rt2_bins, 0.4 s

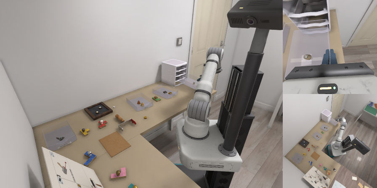R -106 -687 878, 50 -52 -69, -73 -69 0, 2. Base. Camera 299 794 1489, 10 -88 -46, -99 -10 -4

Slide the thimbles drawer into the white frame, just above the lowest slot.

0 137 121 126 127 127 125 254 128 128 128
